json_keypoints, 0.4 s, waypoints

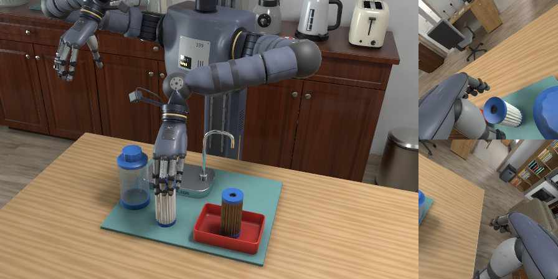R 509 -102 310, 0 0 -100, 100 0 0, 96, tips 15 -12 123, 21 106 124, 4 106 125, -13 107 122, -28 104 102. L 608 249 147, 0 0 -100, -91 -42 0, 84, tips 15 1 125, 21 -96 127, 4 -99 126, -12 -99 122, -28 -96 107. Camera 1267 780 760, -73 -45 -51, -54 84 3
{"right": {"points": [509.1, -101.5, 430.4, 451.1, -101.5, 310.5, 567.1, -101.5, 310.4], "thumb": [14.9, -12.0, 123.1], "index": [21.1, 105.6, 124.2], "middle": [3.9, 106.3, 125.3], "ring": [-12.5, 106.7, 121.6], "little": [-28.1, 104.3, 102.2]}, "left": {"points": [607.5, 248.8, 267.3, 560.8, 226.9, 147.2, 654.8, 270.7, 147.4], "thumb": [15.1, 1.4, 124.5], "index": [21.1, -95.8, 127.1], "middle": [3.9, -98.9, 125.6], "ring": [-12.4, -99.3, 121.9], "little": [-27.7, -96.0, 106.6]}}

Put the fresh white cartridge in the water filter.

{"right": {"points": [509.5, -101.2, 430.4, 451.4, -101.2, 310.4, 567.4, -101.3, 310.4]}, "left": {"points": [607.3, 248.9, 237.0, 576.5, 234.3, 116.9, 638.8, 263.3, 117.1], "thumb": [15.1, -19.6, 124.6], "index": [21.2, -81.6, 125.9], "middle": [3.9, -80.2, 125.6], "ring": [-12.4, -81.8, 121.9], "little": [-27.7, -77.9, 109.3]}}
